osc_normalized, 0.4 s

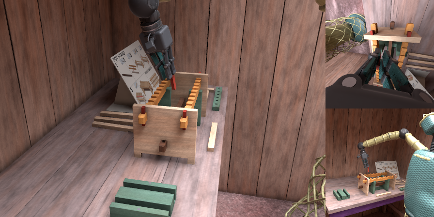R 748 100 325, -27 -22 -94, 91 -37 -18, 9. Base. Camera 611 1066 621, 14 -91 -40, -99 -16 0

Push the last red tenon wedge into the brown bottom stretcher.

[0.029, 0.085, -0.024, 0.001, -0.004, 0.117, 1.00, 0.000, 0.000, 0.000]
